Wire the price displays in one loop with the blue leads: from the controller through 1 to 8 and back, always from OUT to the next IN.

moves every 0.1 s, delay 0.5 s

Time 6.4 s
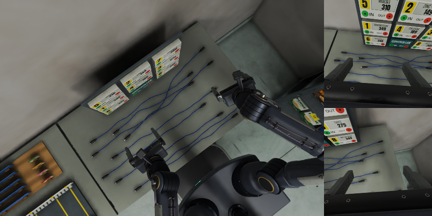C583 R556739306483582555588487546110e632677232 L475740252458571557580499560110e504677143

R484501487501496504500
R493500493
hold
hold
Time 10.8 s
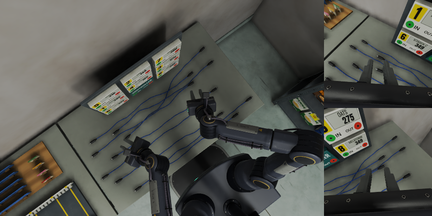C583 R533772304491571570599500513022e611702245 L453772247435571528540500592022e501701157

R506509514500518500500 L474508493500481500500
R506509514500518500500 L473509493500481500500
R506510515500519500500 L473510494500481500500
R504511516500519500500 L473511495500481501500
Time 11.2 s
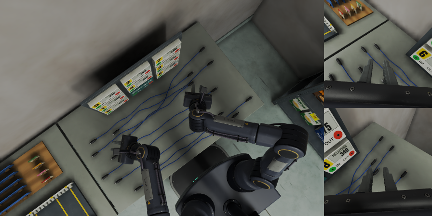C583 R535776311511571570599500484022e600704249 L441776244430570509513500599022e499702167

R503514517500518500500 L473513497500482501500
R499522520500518500500 L472521502500482500500
R494529523500517500500 L473529508500483500500
R489534524500514500500 L476534514500486500500
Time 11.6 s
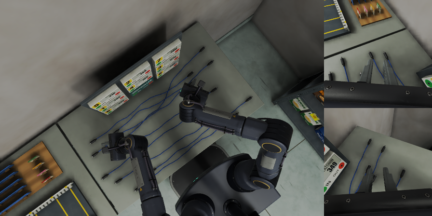C583 R537780317529571564591500458022e590708254 L429780241430571489484500599022e496706179

R488533521501510500500 L481533516501489501500
R490527515501507500500 L487526514501493501500
R494518510500504500500 L493517509500496500500
R497508505 L497507504
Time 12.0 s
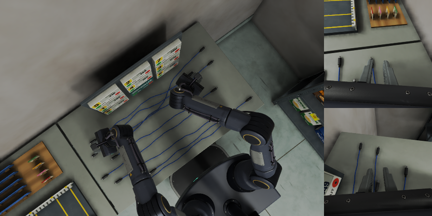C583 R537788325545571554576500435022e578716260 L418787242436571470458500591022e491715193

L500502501
R501499499
hold
hold
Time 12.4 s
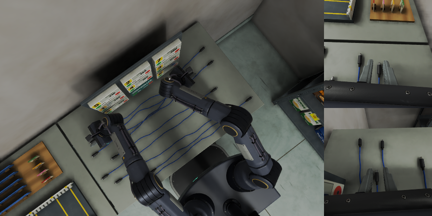C583 R533801334553571547566500425022e565730267 L410800248440570461446500584022e485730207

hold
R501507500 L500508500500501501500
R501515500501499500500 L499516500500503501500
R502520500501498500500 L499521500500503500500
